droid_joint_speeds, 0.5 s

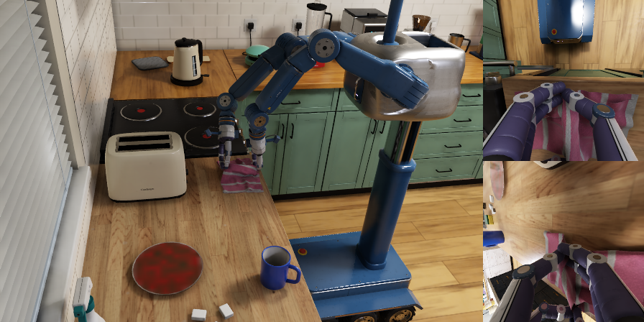R joints 103 -18 52 60 -45 62, 676 94 54, 11 63 -77, 10 -77 -63, 0, tips 0 -6 146, 12 -1 146, -12 7 148. L joints 120 -17 86 27 -41 -102, 546 85 33, -13 -14 -98, 6 99 -14, 0, tips 0 6 145, 12 -5 145, -12 -8 147. Torso joints 840. Camera 908 1398 931, -18 -82 -54, -98 19 5

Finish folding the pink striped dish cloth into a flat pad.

[0.00, 0.00, 0.00, 0.00, 0.00, 0.00, 1.00, 0.000, 0.000, 0.000, 0.000, 0.000, 0.000, 0.000, 0.000, 0.000, 0.17, 0.05, 0.09, -0.05, -0.05, 0.01, 0.85, 0.000, 0.011, 0.001, 0.000, -0.007, 0.001, 0.000, -0.012, 0.000, 0.000]
